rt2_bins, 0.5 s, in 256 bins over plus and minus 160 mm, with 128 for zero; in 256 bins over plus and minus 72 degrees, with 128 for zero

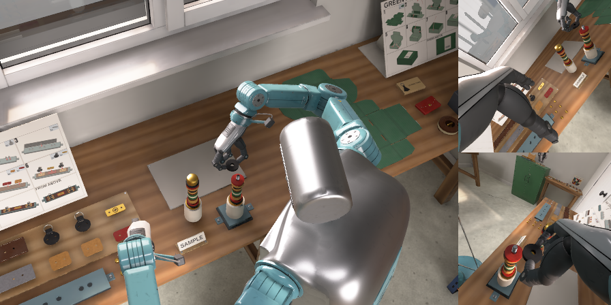R 384 -131 227, -32 16 -93, 47 88 0, 21, tips 18 22 106, 17 70 108, 7 45 63. L 382 272 354, 0 0 -100, -71 70 0, 96, tips 15 12 123, 21 -106 124, 4 -106 125. Base. Camera -52 675 1558, 29 -51 -81, -84 -54 4

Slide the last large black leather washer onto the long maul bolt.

0 125 130 130 128 128 128 210 127 126 129 127 131 129 128 127 130 128 128 128 128 128 128 0 128 128 128 128 128 128 128 128 128 128 128 128
